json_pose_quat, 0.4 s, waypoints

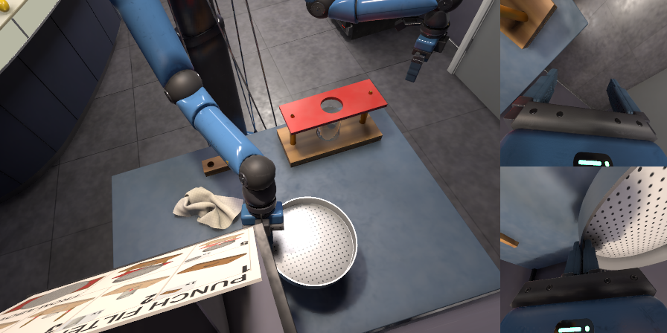R 615 -272 134, 33 -24 -91, 57 82 -1, 7. L 470 441 172, 0 0 -100, -31 95 0, 94. Base. Camera 840 -360 886, -49 21 -84, 58 80 -13
{"right": {"position": [0.615, -0.272, 0.134], "rotation": [0.197, 0.293, 0.933, -0.069], "gripper": 0.007}, "left": {"position": [0.470, 0.441, 0.172], "rotation": [0.001, -0.157, 0.988, -0.001], "gripper": 0.094}, "base": [0.000, 0.000, 0.000]}

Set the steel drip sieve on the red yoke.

{"right": {"position": [0.559, -0.169, 0.239], "rotation": [0.211, 0.139, 0.967, -0.021], "gripper": 0.000}}
